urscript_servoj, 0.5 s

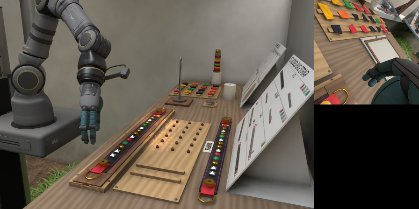R joints -38 19 -66 111 -17 37 61, 441 -219 892, -1 0 -100, 31 -95 0, 60, tips 12 3 104, 20 75 106, 5 75 105. Torso joints 432. Base. Camera 778 -741 1140, -32 91 -28, 94 33 1
servoj([-0.6717, 0.3271, -1.1513, 1.9439, -0.2968, 0.6466, 1.0571])
rq_move(65)
set_thumb([0.012, 0.003, 0.104])
set_index([0.020, 0.075, 0.106])
set_middle([0.005, 0.075, 0.105])
set_torso([0.432])
set_base([0.000, 0.000, 0.0000])

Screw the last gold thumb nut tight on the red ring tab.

servoj([-0.2305, 0.0663, -0.8724, 2.0124, 0.3236, 0.4704, -0.4067])
rq_move(64)
set_middle([0.006, 0.075, 0.105])
set_base([0.000, 0.000, 0.0002])
